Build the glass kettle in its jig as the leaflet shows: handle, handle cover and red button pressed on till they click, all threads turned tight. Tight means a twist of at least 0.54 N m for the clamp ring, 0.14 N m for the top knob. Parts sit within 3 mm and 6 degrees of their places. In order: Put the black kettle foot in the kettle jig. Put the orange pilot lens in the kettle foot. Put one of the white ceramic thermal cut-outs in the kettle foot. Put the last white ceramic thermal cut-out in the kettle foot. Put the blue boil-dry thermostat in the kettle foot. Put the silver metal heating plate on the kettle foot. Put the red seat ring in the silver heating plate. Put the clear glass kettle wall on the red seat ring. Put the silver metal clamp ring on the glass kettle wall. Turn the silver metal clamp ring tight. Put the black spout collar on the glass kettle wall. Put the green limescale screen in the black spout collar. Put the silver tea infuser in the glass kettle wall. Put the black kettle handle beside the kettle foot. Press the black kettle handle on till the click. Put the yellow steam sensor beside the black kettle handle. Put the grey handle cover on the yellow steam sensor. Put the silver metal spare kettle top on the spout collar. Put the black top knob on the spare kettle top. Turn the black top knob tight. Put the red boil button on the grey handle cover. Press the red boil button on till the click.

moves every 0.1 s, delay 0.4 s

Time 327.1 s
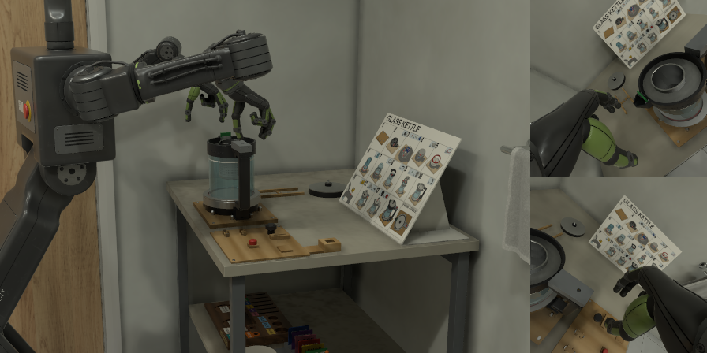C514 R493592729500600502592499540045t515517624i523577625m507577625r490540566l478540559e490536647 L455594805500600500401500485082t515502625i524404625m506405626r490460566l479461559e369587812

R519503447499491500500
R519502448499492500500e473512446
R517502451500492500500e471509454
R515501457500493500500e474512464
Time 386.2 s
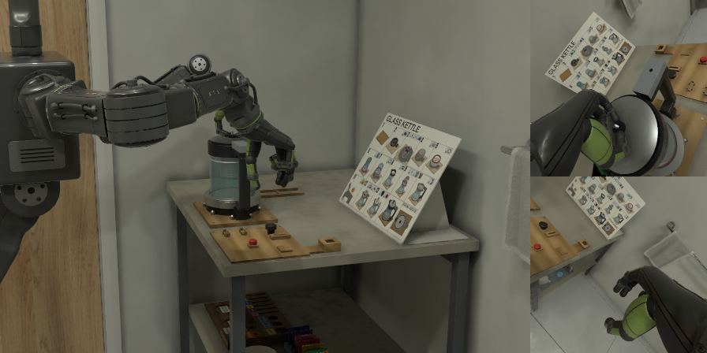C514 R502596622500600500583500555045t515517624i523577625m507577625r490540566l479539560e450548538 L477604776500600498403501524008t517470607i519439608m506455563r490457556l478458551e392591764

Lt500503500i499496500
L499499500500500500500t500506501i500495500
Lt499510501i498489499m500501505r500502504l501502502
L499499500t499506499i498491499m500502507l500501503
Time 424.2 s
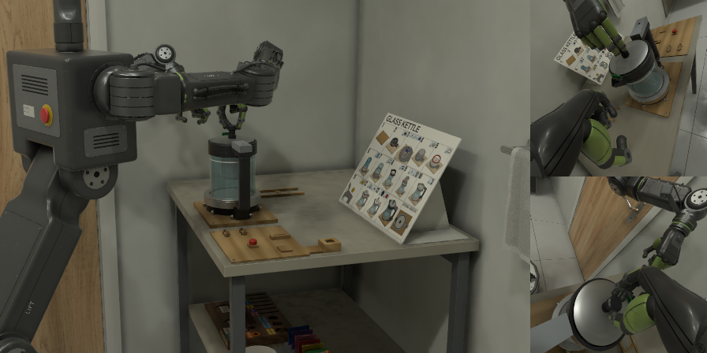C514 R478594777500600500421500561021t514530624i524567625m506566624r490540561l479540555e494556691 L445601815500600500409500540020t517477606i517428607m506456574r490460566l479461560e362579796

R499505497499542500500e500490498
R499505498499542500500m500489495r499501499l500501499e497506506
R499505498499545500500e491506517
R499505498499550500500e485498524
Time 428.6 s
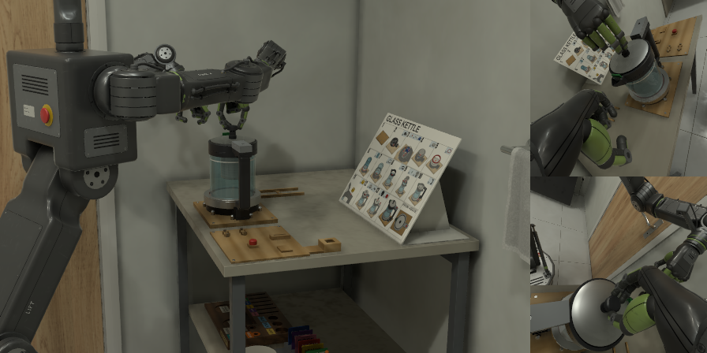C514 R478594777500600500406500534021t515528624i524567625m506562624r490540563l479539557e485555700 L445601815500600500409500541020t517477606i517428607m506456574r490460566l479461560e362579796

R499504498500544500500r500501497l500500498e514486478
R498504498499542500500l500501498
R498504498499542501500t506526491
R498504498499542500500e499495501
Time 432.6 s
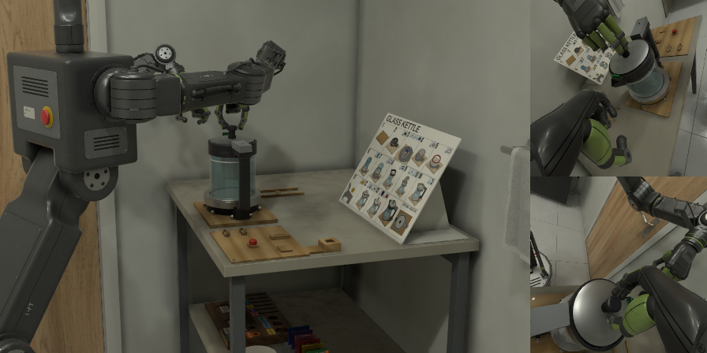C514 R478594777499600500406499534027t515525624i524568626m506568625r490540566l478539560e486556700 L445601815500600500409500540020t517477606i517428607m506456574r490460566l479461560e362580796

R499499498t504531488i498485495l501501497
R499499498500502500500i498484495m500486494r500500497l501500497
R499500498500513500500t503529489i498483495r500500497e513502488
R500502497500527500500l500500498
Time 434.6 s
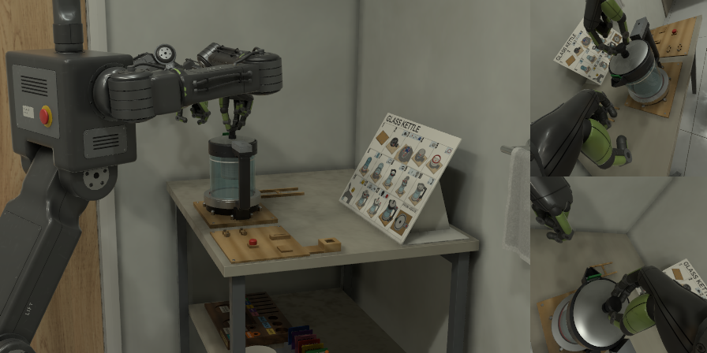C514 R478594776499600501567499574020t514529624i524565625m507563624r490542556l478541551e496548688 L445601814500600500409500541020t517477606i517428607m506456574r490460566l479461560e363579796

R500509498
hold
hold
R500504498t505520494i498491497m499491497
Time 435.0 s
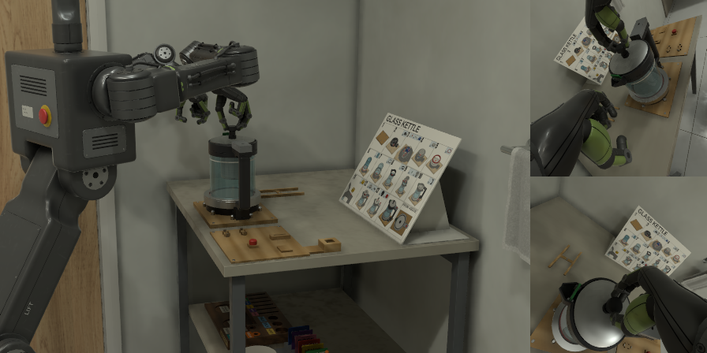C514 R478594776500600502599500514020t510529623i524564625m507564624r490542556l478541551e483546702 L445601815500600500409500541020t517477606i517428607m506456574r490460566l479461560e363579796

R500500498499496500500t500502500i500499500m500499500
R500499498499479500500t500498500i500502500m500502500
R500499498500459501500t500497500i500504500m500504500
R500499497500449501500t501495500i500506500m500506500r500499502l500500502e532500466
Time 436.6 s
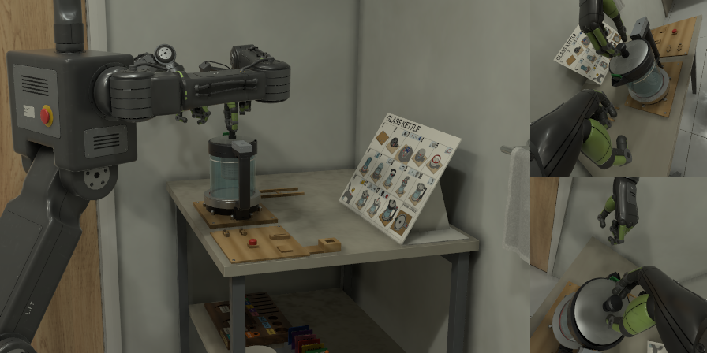C514 R478594776500600499475501597034t515522625i524571625m507571625r490540565l479538559e501553680 L445601815500600500409500540020t517477606i517428607m506456574r490460566l479461560e362579796

R500500499501466499500t500506500i500495501m499495500
R500498498501478499500i500490501
R500499497t500506500i500495500m500494500
Rt500501500m500494500
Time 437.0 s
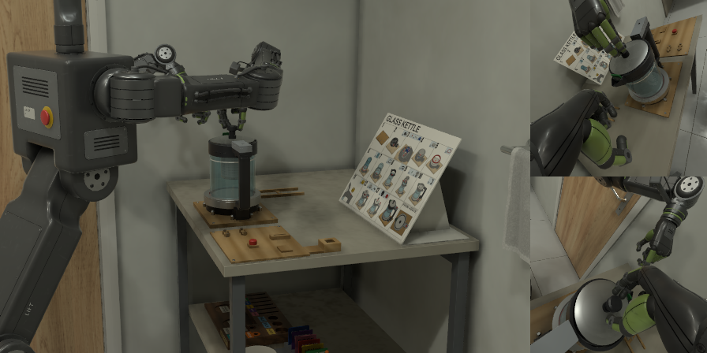C514 R478594776499600500421499562034t515522625i524571625m507571625r490540566l479539559e494558691 L445601815500600500409500540020t517477606i517428607m506456574r490460566l479461560e362580796

Rt500503499i499495499m500499500
Rt501517495i498488497m500494497r500500498l500501498
Rt503528491i498484496m499490495r500500497l501500497
Rt503528490i498484495m499489495
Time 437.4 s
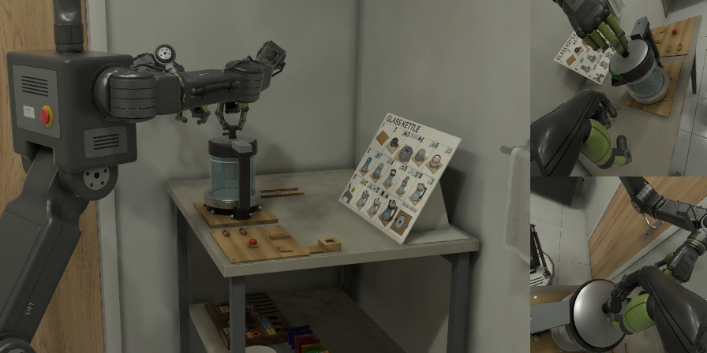C514 R478594777500600500405499532025t515526625i524566626m506567626r490540566l479539560e485555700 L445601815500600500409500540020t517477606i517428607m506456574r490460566l479461560e362580796

R500499498500503500500r500500497l501501497
R500501498500515500500r500500497l501501497
R500503497500528500500m500489496
R500504496500535500500t505528490i496483494m500488495r500500497l500500498
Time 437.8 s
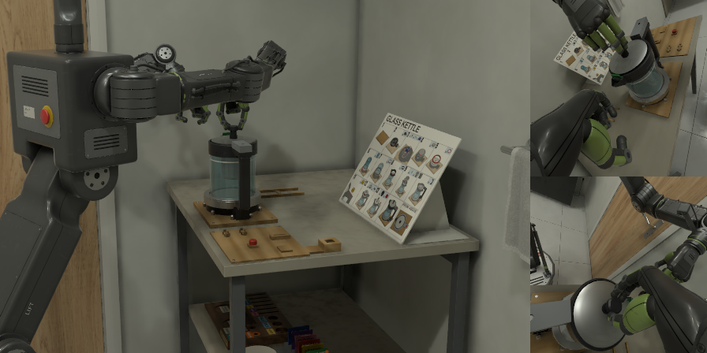C514 R478594776500600500405500533022t514527625i524564626m506565625r490540565l479539558e485555700 L445601815500600500409500541020t517477606i517428607m506456574r490460566l479461560e362580796

R500506496499541500500t506531488i496481494m500486494l500500498e525501467
R500508497499544500500t507536484i496479492m500484492r500501497l500500498e520494469
R499509497499545500500m500484493l500501498e515487475
R499509497499543500500r500501498
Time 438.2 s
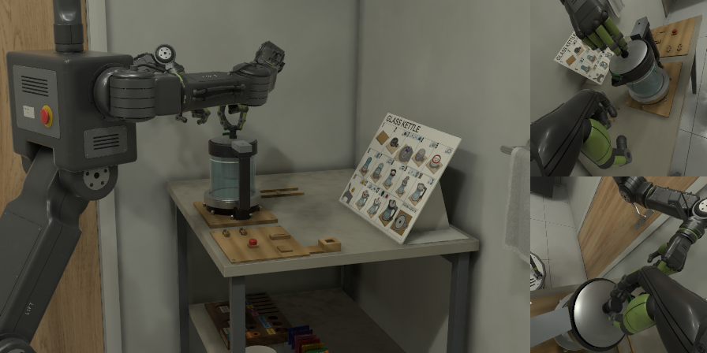C514 R478594777500600500414500551021t513528624i525564626m505565625r490540561l479540555e492557694 L445601815500600500409500540020t517477606i517428607m506456574r490460566l479461560e362580796

R499509497499542501500t508536484
R499509496498542500500e499499502
R499509496498542500500t509535485r499501499l500501499e496511509
R500509497498546500500e491506516
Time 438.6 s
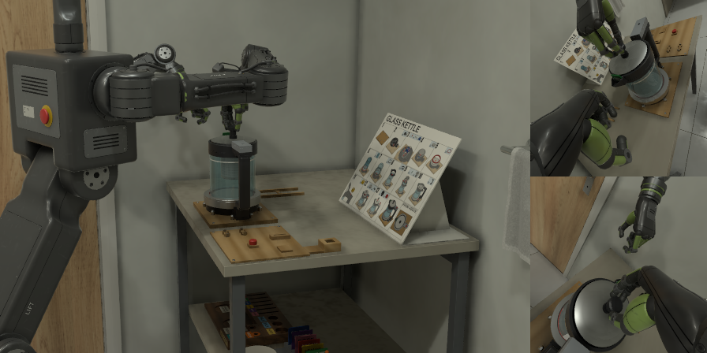C514 R478595777500600501460500592020t512529624i526563626m506565624r490541558l479540552e501553681 L445601815500600500409500540020t517477606i517428607m506456574r490460566l479461560e362579796

R499509497498550500500t509534486
R499509498498553500500t506533486i495481493m499485494r500501499
R499509498498554500500
R499509498498553500500e467497538
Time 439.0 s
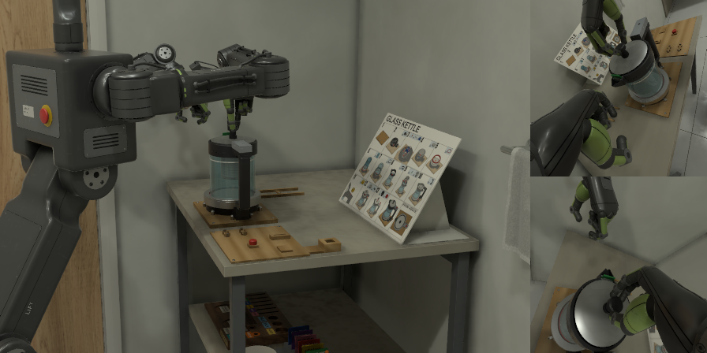C514 R478595776500600501520499598020t512529624i526563626m506565625r490541557l479541552e501550681 L445601815500600500409500541020t517477606i517428607m506456574r490460566l479461560e362579796

R500509497498551500500e464496537
R500509497498535500500t507535485i496480493m500484494r500501500
R499509497498516500500
hold
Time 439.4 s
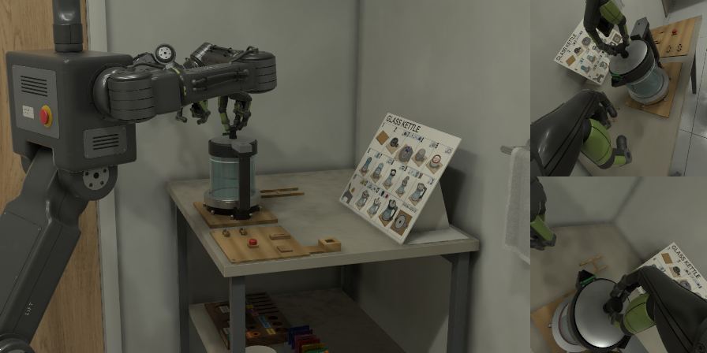C514 R478595777500600502582499558020t512529624i525564626m505565624r490542556l478542551e492548692 L445601815500600500409500541020t517477606i517428607m506456574r490460566l479461560e363580796

hold
R500504497t506531488i496483494m500486494
R500499497498496501500t502513497i498493498m500494498
R500499497499478501500t500499500i500501500m500501500
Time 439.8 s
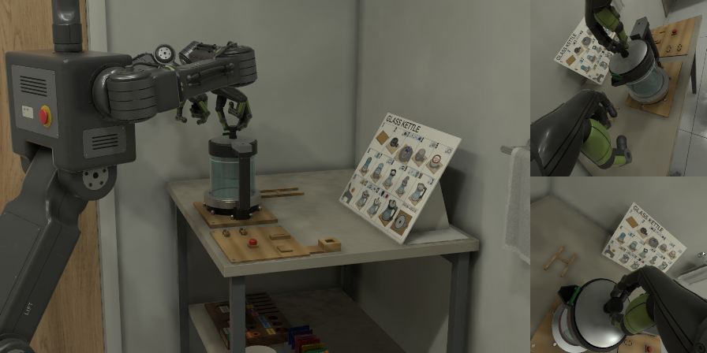C514 R478594777501600502599499511020t511529624i525563626m505565624r490543556l478542551e482546702 L445601815500600500409500540020t517477606i517428607m506456574r490460566l479461560e363580796

R500499497500459501500t499498500i500503500m500503500
R500499496500450500500t499496499i500505500m500505500e532501466
R500499496501447500500t500495499i499508499m500508500r500498503l500499503e529502466
R499498498501447500500t502495500i499507499m500505500r500497504
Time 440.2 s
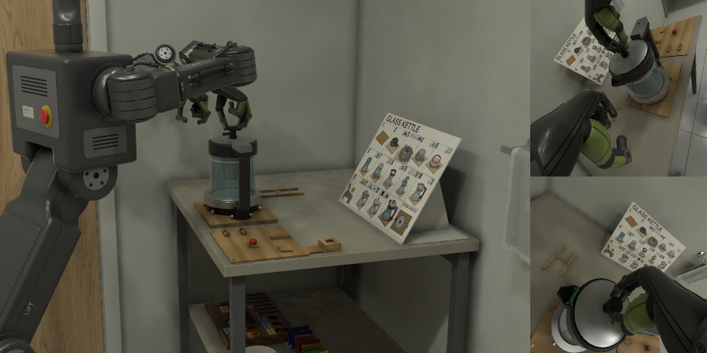C514 R478594777500600501599500512021t512528624i525564626m506565625r490543556l478542551e482546702 L445601815500600500409500541020t517477606i517428607m506456574r490460566l479461560e363580796

R499498499501447501500t503498501i499503500m500502501r500498507l501498506
R500498499501451500500l500499504e514511479
R501499499501454500500i500498500r500500504l500500503e509509485
R501498499501456501500t501501500r500500502l500500502
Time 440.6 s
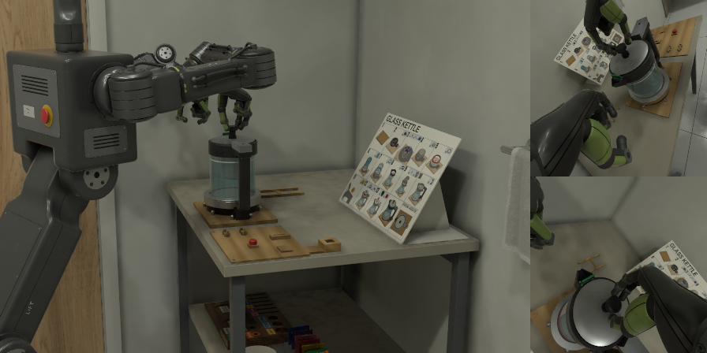C514 R478594776500600500571500571030t512524624i525569626m506570625r490543557l478542551e495546689 L446601815500600500409500541020t517477606i517428607m506456574r490460566l479461560e362579796

R501498499501457501500i500499500r500500502
R501499499502456500500m501500500r500500502
R500499499502454500500l500500501
R500499499501453500500
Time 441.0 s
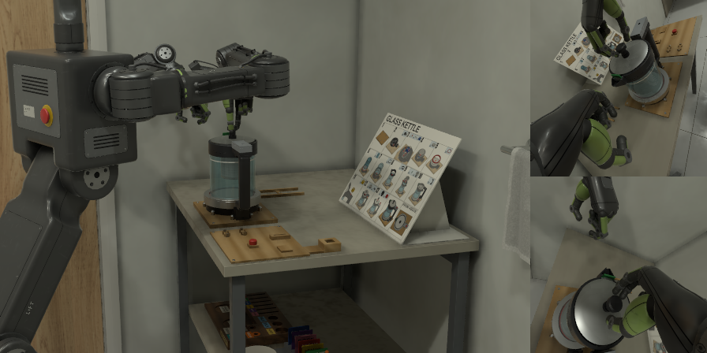C514 R478594776500600499505501600035t514522625i524572626m506572626r490540563l478540557e501550680 L445601815500600500409500540020t517477606i517428607m506456574r490460566l479461560e362579796

R500499499501457500500
R500499499501461500500
R500499499501467499500t500505500i500494500m500494500l501499501
R499499498501480499500
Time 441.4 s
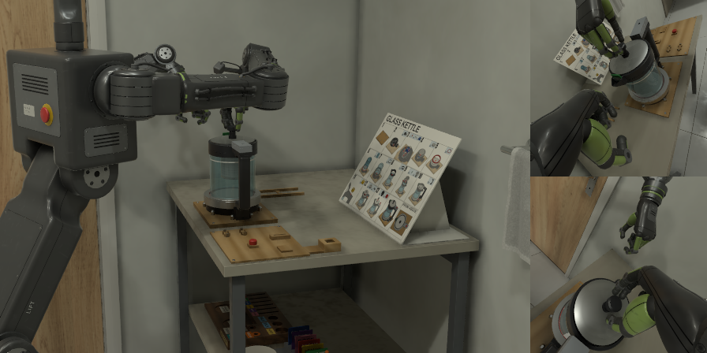C514 R478594776500600500444500583034t515522624i524571626m506572626r490540566l478540558e499557684 L445601815500600500409500540020t517477606i517428607m506456574r490460566l479461560e362579796

R500499497t500505500i500494500m500494500
Rt500501500i500499500m500494500
Rt501508498i499495498m499496498l500500499
R500499498500500500500t502522493i498488496m499491495r500500497l500500498
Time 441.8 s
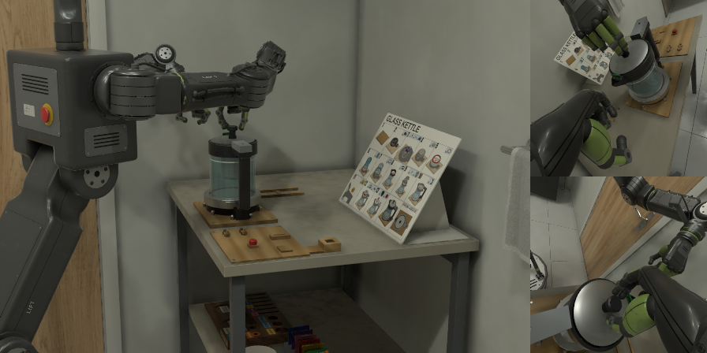C514 R478594777499600500408499539032t515523624i524570626m507571626r490540566l478540559e487557699 L445601815500600500409500540020t517477606i517428607m506456574r490460566l479461560e362579796

Rt503532488i498483495m499487493l501500497
Rt503525491i498487496m500490495r500500497
R499499498500504500500i498486496m500490496r500500497l501501497
R500500497500516500500t503524492r500500497e517505484
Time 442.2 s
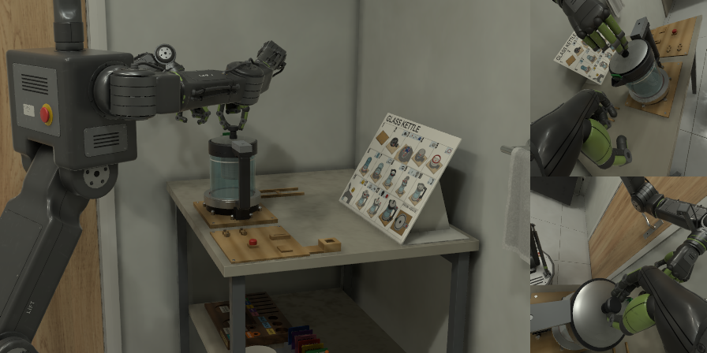C514 R478594776500600500406500533025t515526625i524566626m507565626r490540566l479539560e485556700 L445601815500600500409500541020t517477606i517428607m506456574r490460566l479461560e362579796

R500502496500529500500l500500498
R500503496500536500500t503527490i497485495m499488495r500500497l500500498
R500506497500541500500t505530488i497483494m499486494l500500498e525501466
R500508498499544500500t505534485i497481493m499484493r500501497l500501498
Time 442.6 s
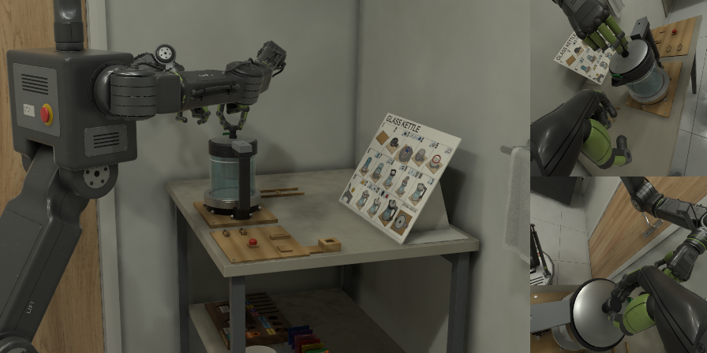C514 R478594777500600500406500534021t515528624i524566625m506564624r490540563l479539556e485556700 L445601815500600500409500541020t517477606i517428607m506456574r490460566l479461560e362579796

R500508498499544500500m500485494l500501498
R499508498499543500500t506533486
R499508498499543500500r499501499l500501499
R500508498499543500500e499491501
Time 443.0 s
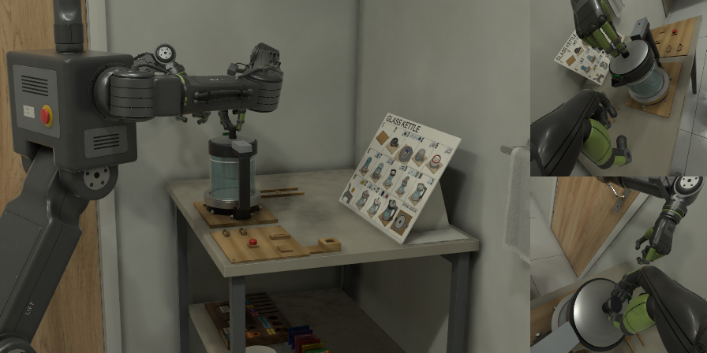C514 R478595776500600501434500575021t514529624i524565625m506564624r490540559l479540554e497558686 L445601814500600500409500540020t517477606i517428607m506456574r490460566l479461560e362580796

R500508497498544500500t511534486i496483494r499501499l500501499
R500508498498548501500
R501508498498552500500t515533486m498483493r500501499
R501508497498554500500t517534486
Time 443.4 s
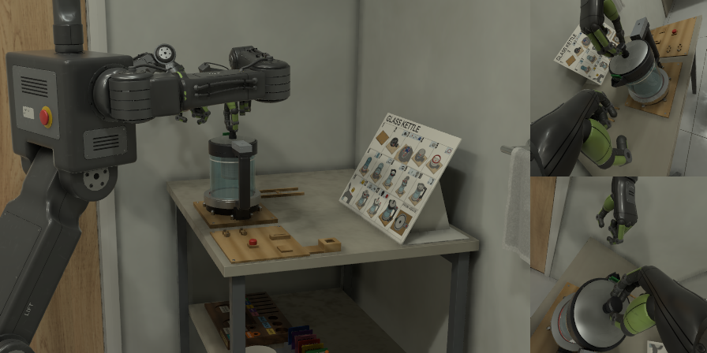C514 R478595776500600501492499600020t510529623i525564625m507564624r490541557l479541552e501551679 L445601814500600500409500541020t517477606i517428607m506456574r490460566l479461560e363580796

R500508497498552500500e472497536
R500508498498540499500t517534485e475498529
R500508498498527499500
R501508497498520500500t518534485
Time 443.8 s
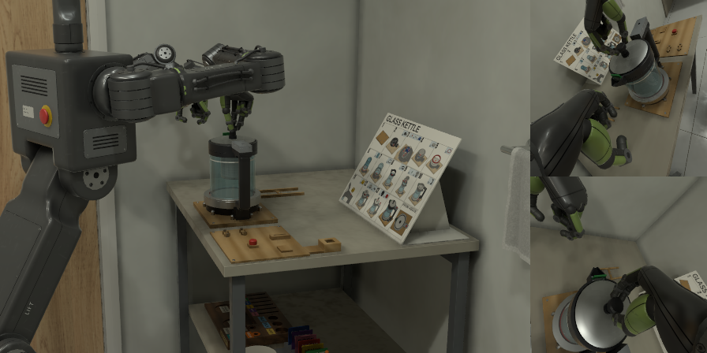C514 R478595777499600501556500583019t507529623i525563624m507565625r490542556l478542551e497547686 L445601815500600500409500540020t517477606i517428607m506456574r490460566l479461560e363579796

R501499498500499500500
Rt519534485i495482494
Rt512534485i495479493m500486494
hold
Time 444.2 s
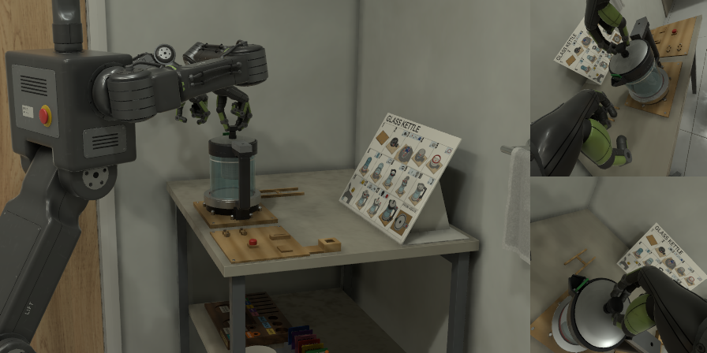C514 R478595777500600501592499539019t507530623i525563625m505564624r490542556l478542551e488545697 L445601815500600500409500540020t517477606i517428607m506456574r490460566l479461560e363579796

Rt503534485i497477491m500490495
Rt502531488i497479493m500491496
R498500499t501514496i499490498m500496498
R497499499498500500500t501499500i500501500m501500500
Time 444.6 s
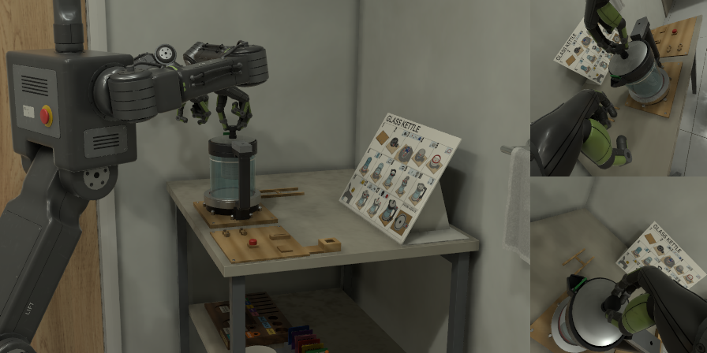C514 R478594776500600502592499540020t521529624i524567626m505560624r490542556l478542551e489545696 L446601815500600500409500541020t517477606i517428607m506456574r490460566l479461560e363579796

R497499499498490500500t501497500i500502500m500502500
R497500499499476500500t501496500i500504500m500504500
R499499498500467501500t498494500i500505500m500509500r500498502l500499501e519501478
R500499498500465501500t495495500m501510500r500498506l501498505 L500499498
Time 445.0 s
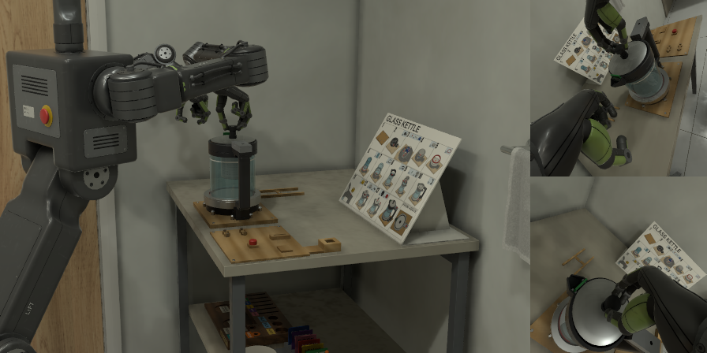C514 R478594776500600502592499540020t521529624i523567626m505561624r490542556l478542551e488545696 L445601815500600500409500540020t517477606i517428607m506456574r490460566l479461560e362579796

R500498498501465500500t495497500i500500499m502509500r500500505l500499504
R500499499501466500500t496500500m501503500r500500504l500499503
R500498499501476500500i500498500m501500501r500500502l501498503
R501498498501490500500t498500500r500500502l501498503
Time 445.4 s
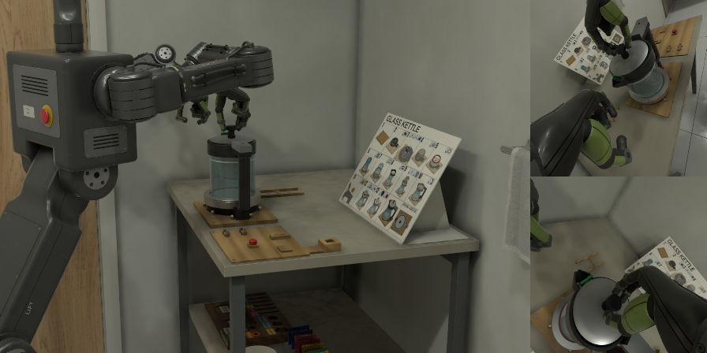C514 R477595777500600499576500565029t522525624i524571626m505565625r490542556l478542551e493545691 L445601815500600500409500541020t517477606i517428607m506456574r490460566l479461560e362579796

Rr500500502
R500499499500500500500m500499500r500500502l500500502
Rr500500502
R500499498r500500502
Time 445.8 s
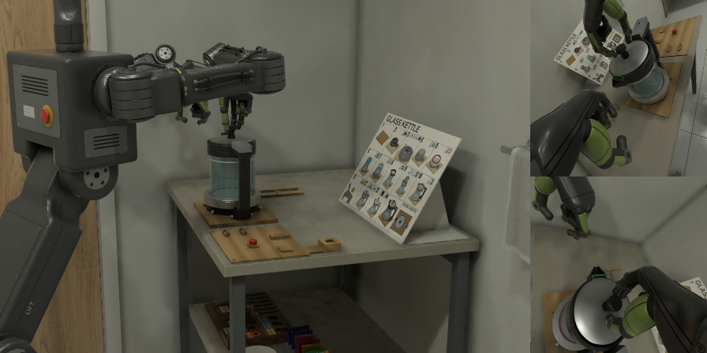C514 R477595777500600500540500592035t516522624i524572625m506573625r490541562l478539556e499548684 L445601815500600500409500540020t517477606i517428607m506456574r490460566l479461560e362580796

Rl500501501
hold
R500498498t500510501i500494500m500495500
hold
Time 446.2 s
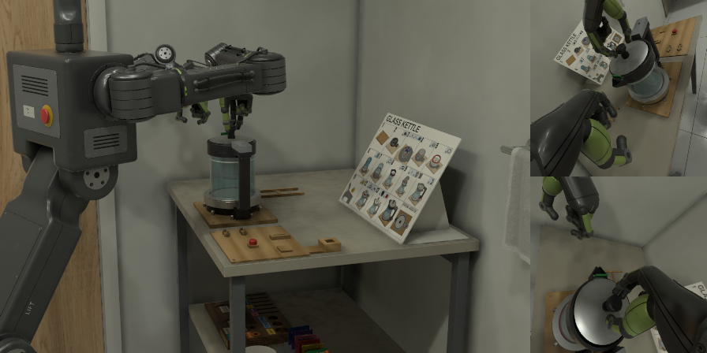C514 R477595777500600500538500593034t515522624i524571626m506572625r490541564l479538559e499548683 L445601815500600500409500540020t517477606i517428607m506456574r490460566l479461560e362580796

Rt500506500i500493500m500495500
R500499498t500499500i500498500m500495500
Rt500504499i500497499m500499500
Rt501517496i499492498m500495498r500500499l501500499
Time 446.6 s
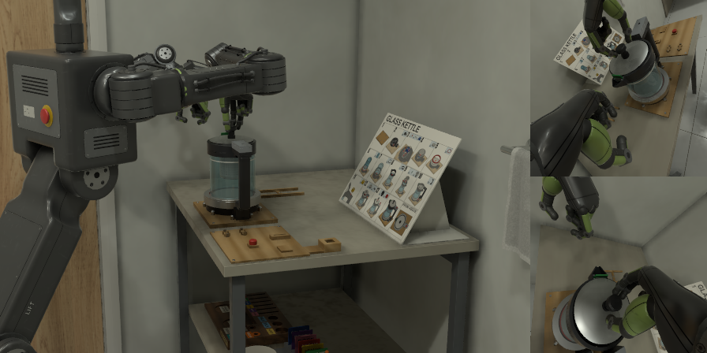C514 R477595776500600500538500592032t515523624i524571626m506571625r490541566l478539559e499548683 L445601815500600500409500540020t517477606i517428607m506456574r490460566l479461560e362579796

Rt503531489i498486495m499490495r500500497l501500497
Rt505540482i497480493m499484492
R500501498500501501500t505535484i497481493m499485493r500500497
R500504498500504501500t504526490i498485495m500489495r500500497l501501498
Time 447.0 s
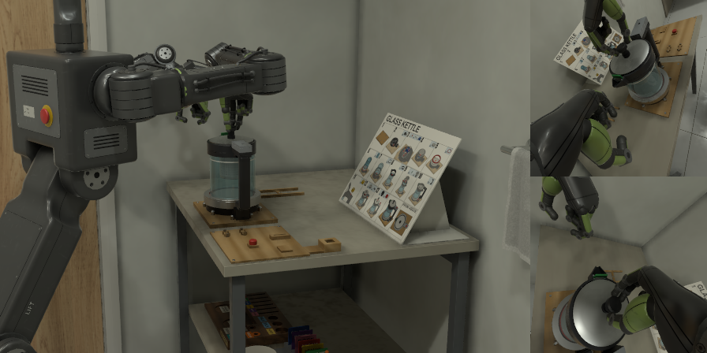C514 R477594776500600500538500592025t515526625i524567626m506565626r490541566l478539560e499548683 L445601815500600500409500541020t517477606i517428607m506456574r490460566l479461560e362579796

R500507499500510500500t504528489i497484495m500488495l501501498
R500509499499518499500t505531487i497482494m500487494r500500497l501501498e492498512
R500510498499525500500t507535485i497481494m499485494r500500497l500500498e489497516
R501510498499528500500t510536484i497481493m499484493l500500498e487498518
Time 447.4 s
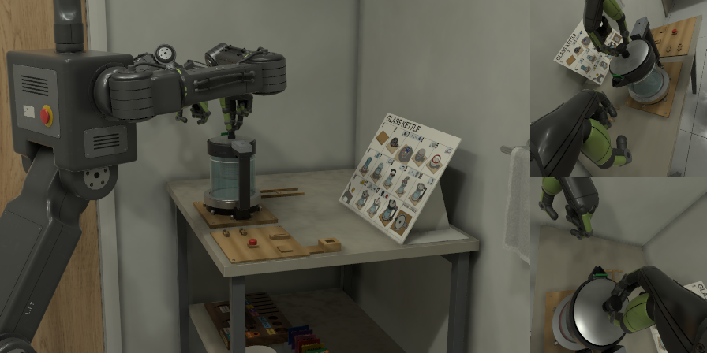C514 R477595776500600500539500592020t514530624i524567626m506565625r490541563l479539557e499548683 L445601815500600500409500541020t517477606i517428607m506456574r490460566l479461560e362579796

R501510498498529500500t513536484m499483493r500501497l500500498
R502509497498529500500t516536484i496483494l500501498
R502509496498524500500
R501509496499513500500t520536484m499482493r499501499
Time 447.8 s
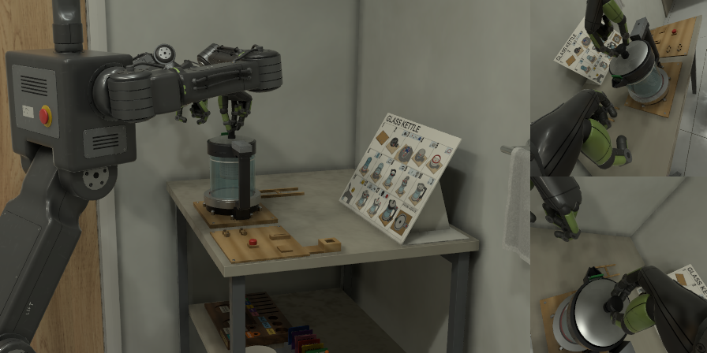C514 R477595777500600501559499581020t509531624i525565625m506566624r490541560l479540554e496547687 L445601814500600500409500540020t517477606i517428607m506456574r490460566l479461560e362580796

hold
Rt514535485m499483493r500501499l500501499
hold
R501508497498499501500
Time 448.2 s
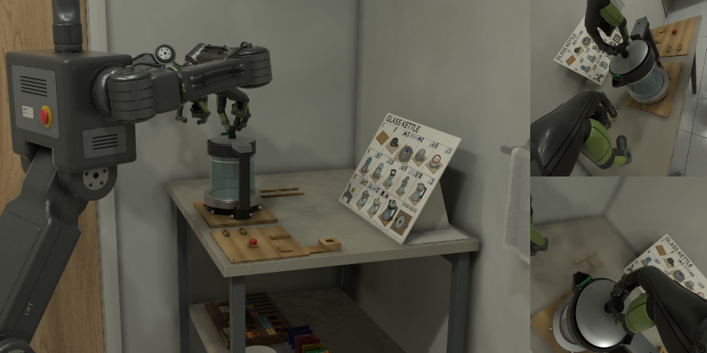C514 R477595777500600501585499553018t504532623i525563624m506566624r490542557l479541552e491546694 L445601815500600500409500540020t517477606i517428607m506456574r490460566l479461560e363580796

R501505497498491501500
R501502497499483500500
R501500496500484500500
R501499497500489500500
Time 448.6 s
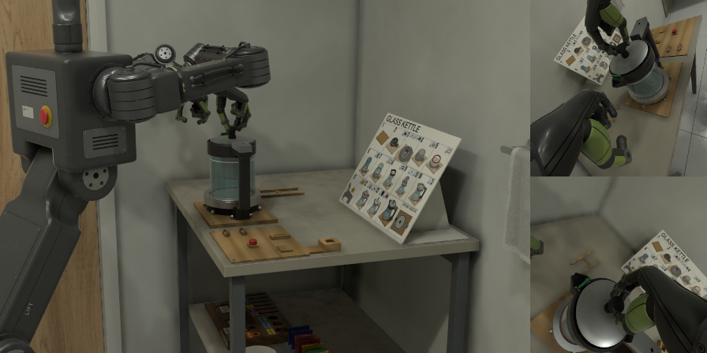C514 R477595777501600501586499551018t504532623i525563625m506566624r490542556l478542551e490546695 L445601815500600500409500541020t517477606i517428607m506456574r490460566l479461560e363580796

R500499498499494500500t510535485m500484494
hold
Rt508534486m500485494
Rt507530488i496485495m499487494
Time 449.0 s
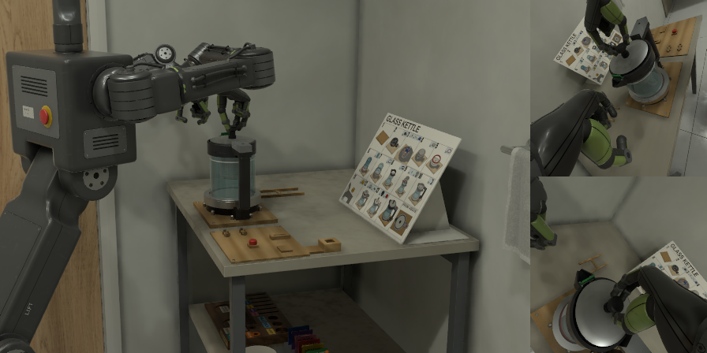C514 R477595777500600500576500565019t507531623i525564625m506566625r490543556l478542551e493546691 L445601815500600500409500541020t517477606i517428607m506456574r490460566l479461560e363580796

R500499498t506523492i497488496m499490496r499501499
R500499498
R499499498t506524492
R498499498t506525491i497487496m500489496
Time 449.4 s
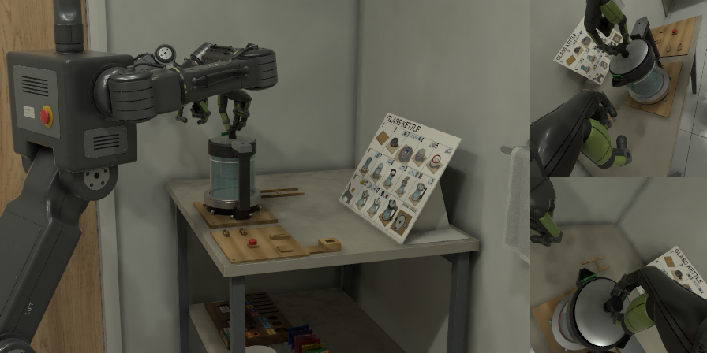C514 R477595776500600500572500569019t508531624i525565625m507566625r490543556l478542551e494546690 L445601815500600500409500541020t517477606i517428607m506456574r490460566l479461560e362580796

R497499498
R497499498
R498499498t505525491
hold
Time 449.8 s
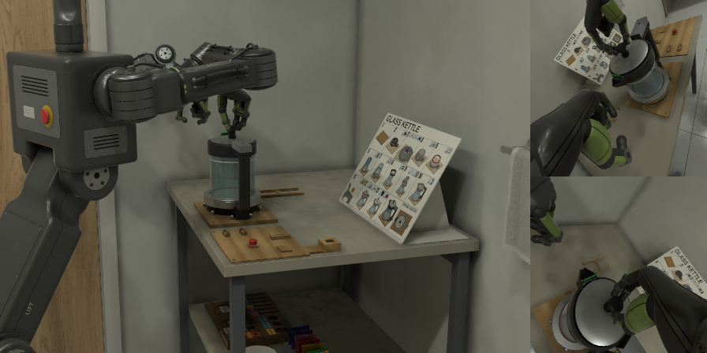C514 R477595776500600500572500569020t508531624i525565625m506566625r490543555l478542551e494546690 L445601815500600500409500540020t517477606i517428607m506456574r490460566l479461560e362580796

hold
hold
Rt504525491
hold
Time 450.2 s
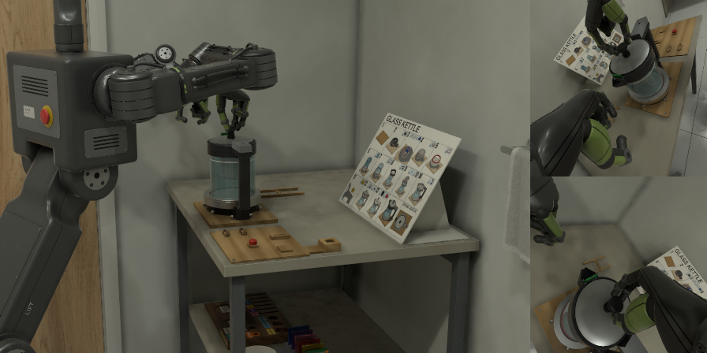C514 R476595776500600500572500569020t508531623i525565625m506566625r490543555l478542551e494546690 L445601815500600500409500541020t517477606i517428607m506456574r490460566l479461560e362580796

hold
hold
hold
Rt504524491m500488495
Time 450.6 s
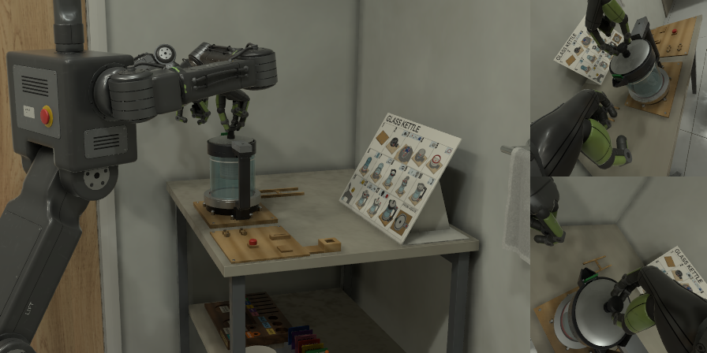C514 R476595776500600500572500569020t507531623i525565625m506566625r490543555l478542551e494546690 L445601815500600500409500541020t517477606i517428607m506456574r490460566l479461560e362580796

hold
hold
hold
hold
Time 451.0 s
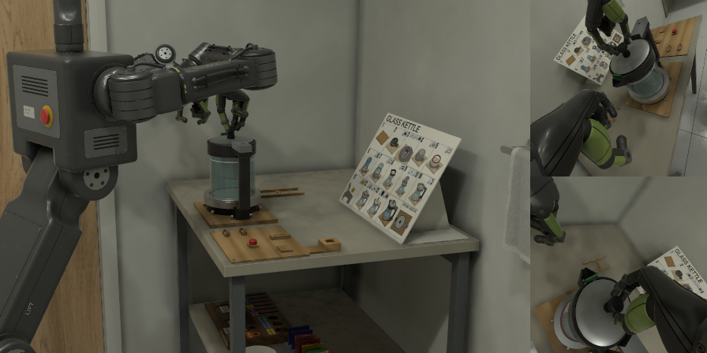C514 R476595776500600500572500569019t506531623i525565625m506566625r490543555l478542551e494546690 L445601815500600500409500541020t517477606i517428607m506456574r490460566l479461560e362580796

hold
R501499498
R502499499t504518495i498491498m500491497
Rt502506499i499497499m500497499
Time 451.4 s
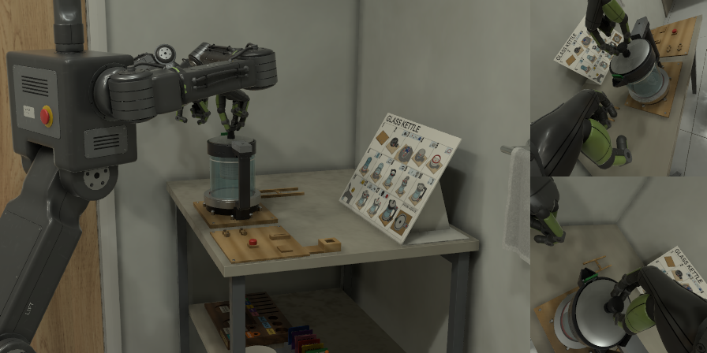C514 R476595776500600500572500569019t505531623i525564625m506567625r490543555l478542551e494546690 L445601815500600500409500540020t517477606i517428607m506456574r490460566l479461560e362580796

Rt501499500i500502500m500501500
Rt501497500i500504500m500503500
Rt501496500i500506500m500505500
Rt506489500i499510500m500511500r500498504l500498504
